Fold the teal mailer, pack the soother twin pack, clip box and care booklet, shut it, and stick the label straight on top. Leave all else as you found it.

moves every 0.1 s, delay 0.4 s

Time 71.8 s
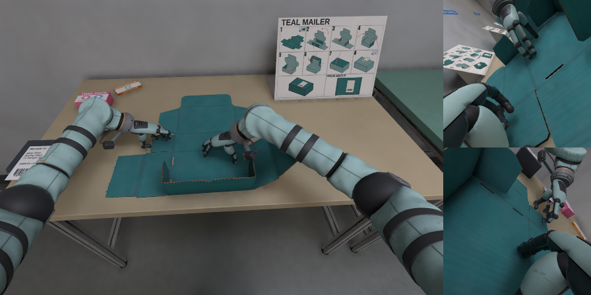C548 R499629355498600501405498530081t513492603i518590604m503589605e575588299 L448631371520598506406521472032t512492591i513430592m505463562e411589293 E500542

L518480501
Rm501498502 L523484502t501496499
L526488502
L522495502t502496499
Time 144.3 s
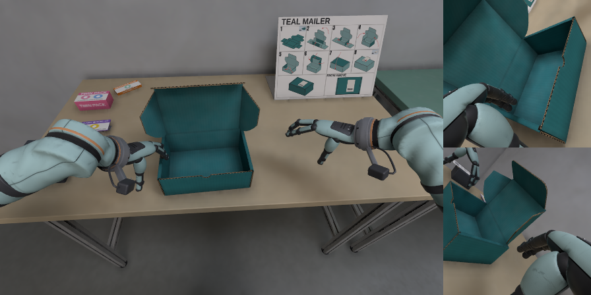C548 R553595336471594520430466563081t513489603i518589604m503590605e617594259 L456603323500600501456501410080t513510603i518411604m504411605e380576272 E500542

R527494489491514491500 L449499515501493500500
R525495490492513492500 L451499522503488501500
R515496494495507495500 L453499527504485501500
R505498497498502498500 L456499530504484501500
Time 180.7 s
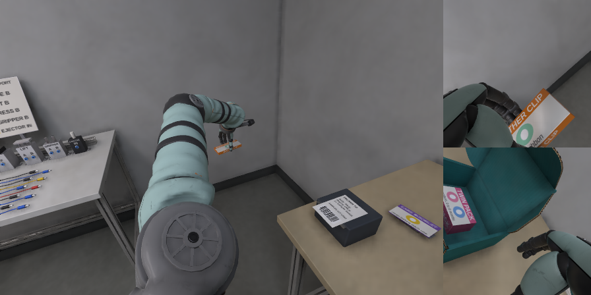C531 R614598192500600500570500571081t513489603i518589604m503590605e564575114 L492613444499600500544500410043t513493605i517438605m504438605e473541360 E570529

E345525
E346525
E356523
E374520
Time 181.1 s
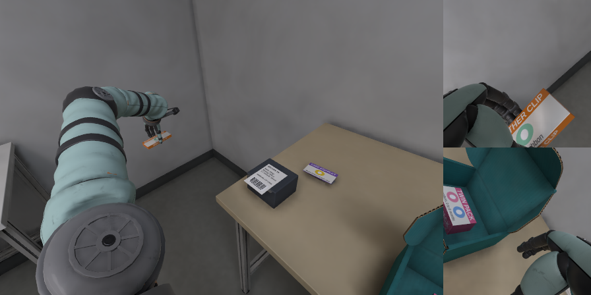C537 R620596241500600500537500593081t513489603i518589604m503590605e605573149 L408611424499600500576500435043t513493605i517438605m504438605e425539339 E547533

E400515
E433510
hold
hold
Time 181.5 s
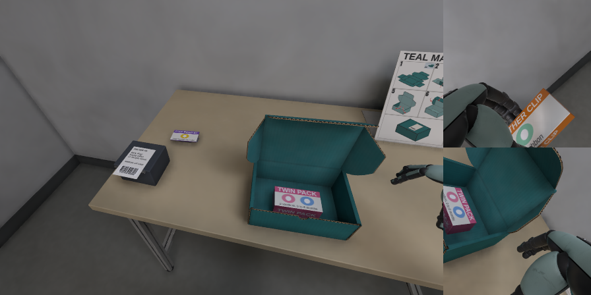C545 R588593314500600500471500596081t513489603i518589604m503590605e633571232 L308609326500600500600500496043t513493605i517438605m504438605e374536270 E508539

hold
hold
hold
Lt499485499
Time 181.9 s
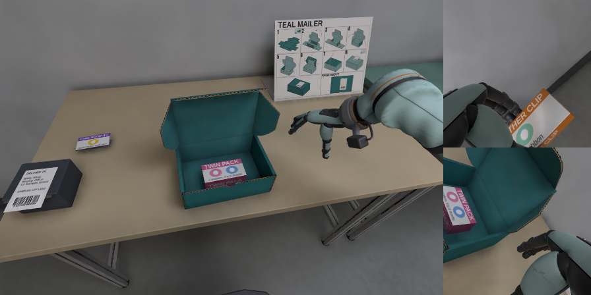C548 R554592340500600500439500580081t513489603i518589604m503590605e624570279 L287608254500600499595500531043t513493605i517438605m504438605e368536224 E488542

hold
L511497500500503500500
L531496502500511500500
L546494505500517500500
L552492506501518500500
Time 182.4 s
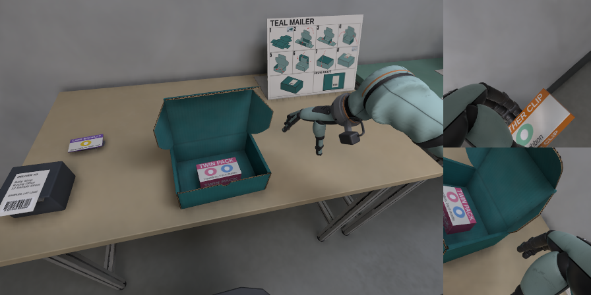C548 R552592341500600500438500579081t513489603i518589604m503590605e624570281 L287608251500600499595500532043t512493605i517438605m504438605e368536222 E487542

L553492506501518499500t502485499
L552494507500519499500
L551495507500519499500
L551494506500519499500e513499471
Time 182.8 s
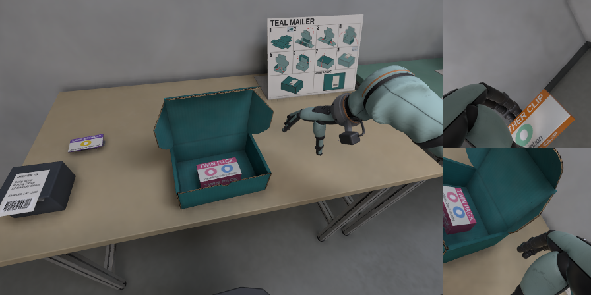C548 R552592341500600500438500579081t513489603i518589604m503590605e624570281 L301607253499600499599501515043t511493605i517438605m504437605e370531210 E487542

L551494506500519498500e513501473
L552494506500518498500e512500477
L552494506500518499500
L551494506501519499500
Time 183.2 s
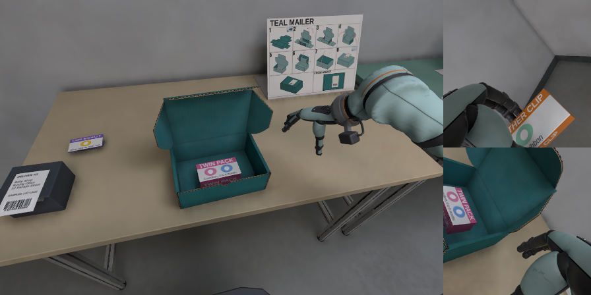C548 R552592341500600500438500579081t513489603i518589604m503590605e624570281 L323605256499600499599501487043t512493605i517438605m504437605e376527194 E487542

L548496511500519499500
L544497521500518499500e497502503
L540497531500516499500e489504516
L535497539500515499500
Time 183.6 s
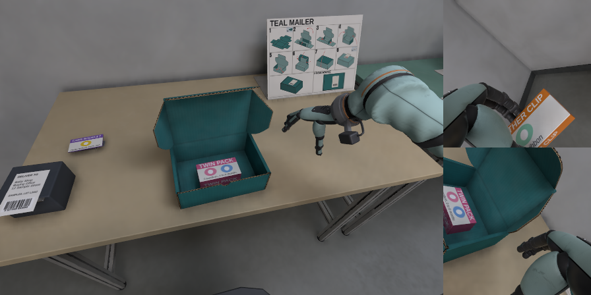C548 R552592341500600500438500579081t513489603i518589604m503590605e623570281 L345602259499600500592501460043t512493605i517438605m504437605e381527184 E487542

L533499542500515499500
L533499541500516499500
L536498539501516499500
L539497536501516499500
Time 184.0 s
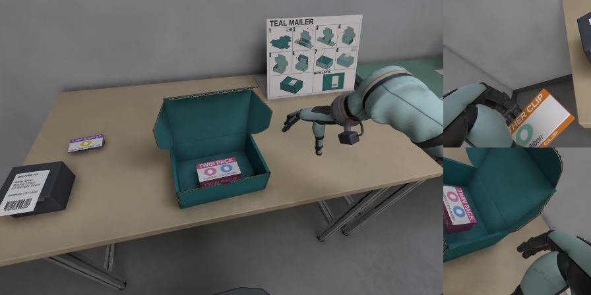C548 R552592341500600500438500579081t513489603i518589604m503590605e623570282 L364601270499600500578501438043t512493605i517438605m504437605e380527185 E487542

L541498534501517500500
L542498532501518500500
L544499529500518499500
L546499525500517499500t503485499i500509499e498501541
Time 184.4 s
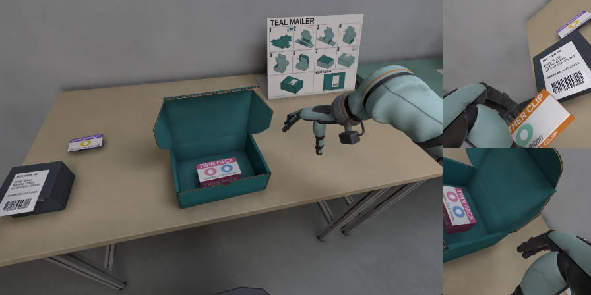C548 R552592341500600500438500579081t513489603i518589604m503590605e624569281 L379601288500600500561500421043t512493605i517438605m504437605e373528201 E487542

L547498523501514500500e502499545
L548498521501509500500e504499547
L549499519501505499500e510501552
L551498516
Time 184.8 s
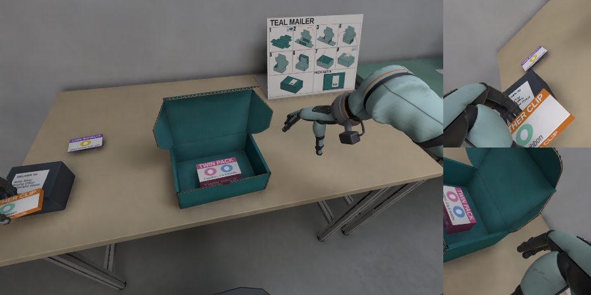C548 R552592341500600500438500579081t513489603i518589604m503590605e623569281 L398601302500600499538499408043t512493605i517438605m504437605e370529219 E487542

L552498512
L553499508500500500500t500485499i500510498
L553498503e531497551
L553498498e534496547
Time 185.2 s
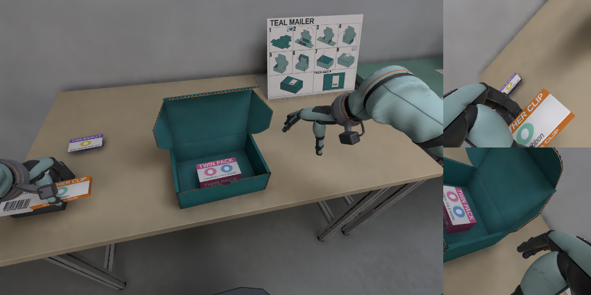C548 R552592341500600500438500579081t513489603i518589604m503590605e623570281 L420602311500600500527500404043t514493605i517438606m504438605e372529241 E487542

L552498494e539495543
L552498490e544493540
L551499493500501499500
L550499504
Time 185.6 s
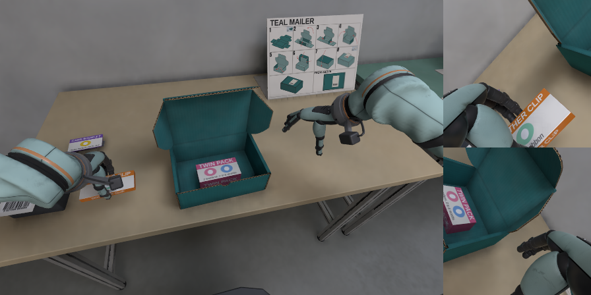C548 R552592341500600500438500579081t513489603i518589604m503590605e623569281 L443601314500600500527500404043t513493605i518438606m504437605e383528264 E487542

L548499515
L544498524
L542498529
L542498530
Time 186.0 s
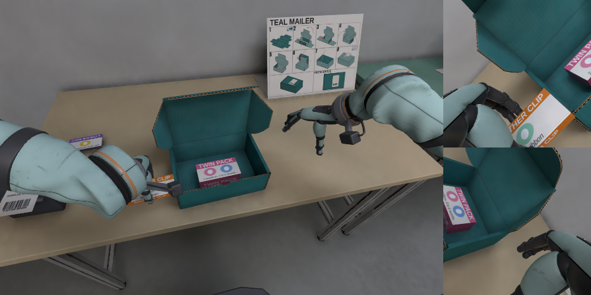C548 R552592341500600500438500579081t513489603i518589604m503590605e623569281 L466601312500600500526500403043t513493605i518438606m504437605e402526282 E487542

L542498530501500499500
L542498531
L534498525
L516498512
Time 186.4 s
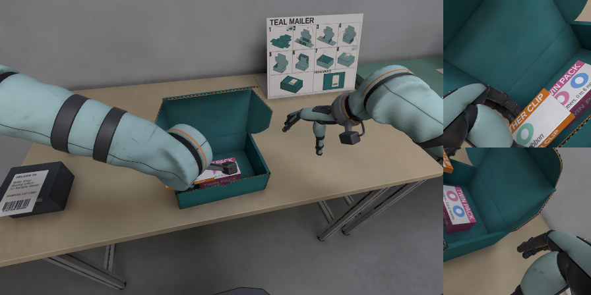C548 R552592340500600500438500579081t513489603i518589604m503590605e623569281 L486601323500600499526500404043t513493605i518438606m504437605e422527292 E487542

hold
hold
hold
Lt499485499m500505498
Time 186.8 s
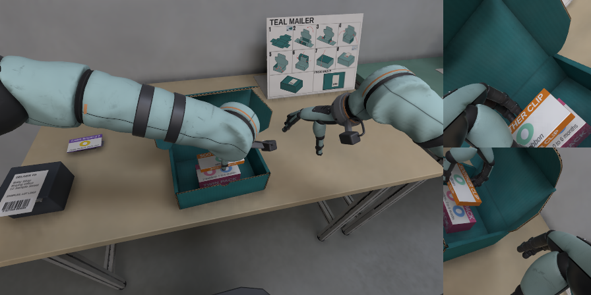C548 R552592340500600500438500579081t513489603i518589604m503590605e623569280 L503601334500600499526499404043t513493605i518438606m504437605e439532296 E487542

hold
L498499499
L497499499
hold
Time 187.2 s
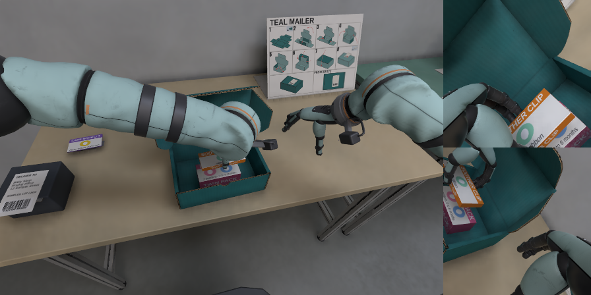C548 R552592340500600500438500579081t513489603i518589604m503590605e623569281 L503601335500600500526500404043t513493605i518438606m504437605e440532296 E487542

hold
hold
L498508502t502485499
L497519506
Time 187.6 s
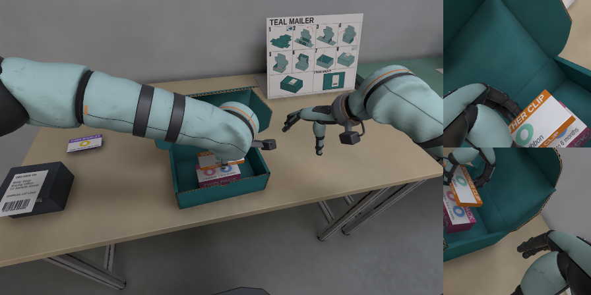C548 R552592340500600500438500579081t513489603i518589604m503590605e623569280 L502601335500600500526500403043t512493605i518438606m504438604e439532296 E487542

L497528508
L497531507
L498524503
L499514500
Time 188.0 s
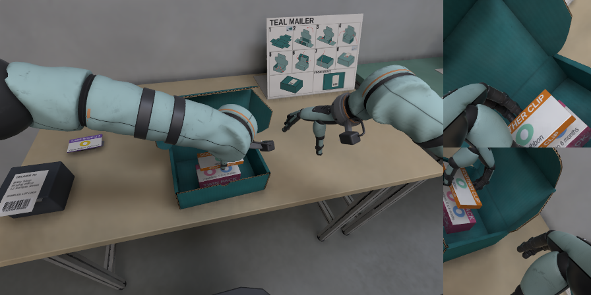C548 R552592341500600500438500579081t513489603i518589604m503590605e623569281 L502604336500600500526500404043t512493605i518438606m504438604e439533296 E487542

L499505499
L499500498
L499498498500501500500
hold
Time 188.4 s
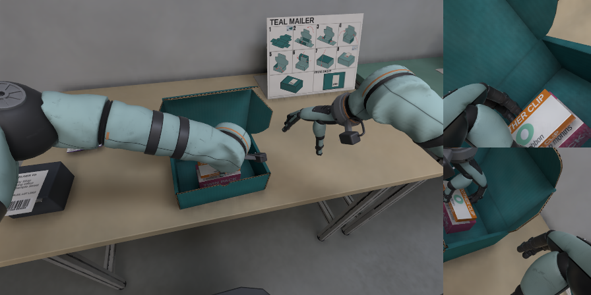C548 R552592340500600500438500579081t513489603i518589604m503590605e623569280 L501616339500600500526500404043t513493605i518438606m504438604e440543297 E487542

hold
Lt501489499i499507498m500503499
Lt500496500i500503500m500501500
Lt500501500i500499500m500499500
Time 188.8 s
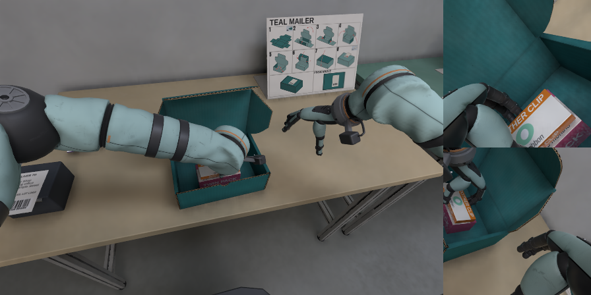C548 R552592340500600500438500579081t513489603i518589604m503590605e623569281 L501617339500600500525500403043t513493605i518438606m504438604e440544298 E487542

Lt500501500i500499500m500499500
Lt500502500i500498500m500498500
Lt500502500i500498500m500497500
Lt500505500i500493500m500493500
Lt500506500i500487500m500489501
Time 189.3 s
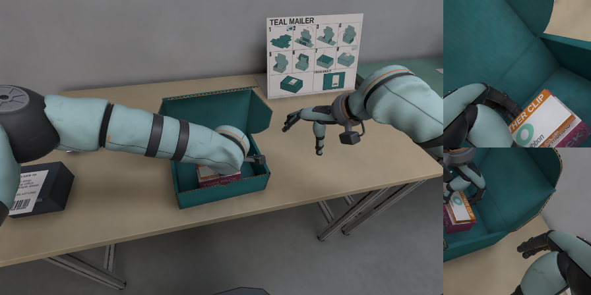C548 R552592340500600500438500579081t513489603i518589604m503590605e623569280 L501617339500600500525500403045t513495605i518437606m504437604e440544297 E487542

Lt500503500
Lt500499500
L499497499t500497500m500498500
L499489499i500500499m500499500
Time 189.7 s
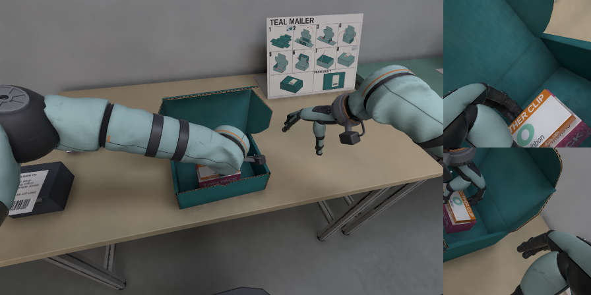C548 R552592340500600500438500579081t513489603i518589604m503590605e623569280 L501617339500600500525500403051t513497605i518434606m504433604e440544297 E487542

L500480498m500499500
L500474495
L501472491
L502471490
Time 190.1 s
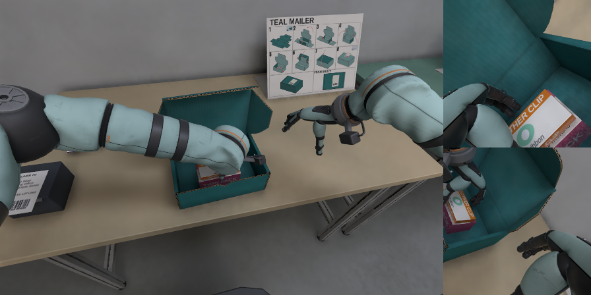C548 R552592340500600500438500579081t513489603i518589604m503590605e623569280 L501617339500600500525500403063t513499605i518423606m504424605e440544297 E487542

L501472491
L500483494
hold
L500498499
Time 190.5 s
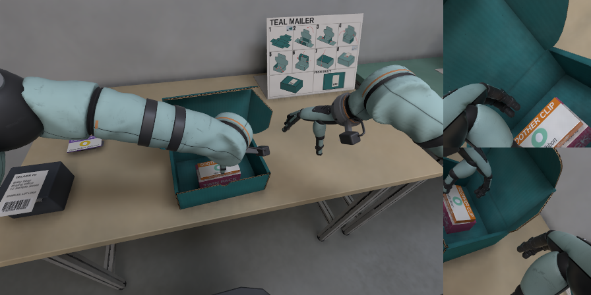C548 R552592340500600500438500579081t513489603i518589604m503590605e623569280 L501607337500600500525500403062t513498605i518423605m504424605e439537297 E487542

hold
L498498495t500502500i500497501m500497500
L489498478t500508500i500493501m500492500
L480498459500499500500i500493500
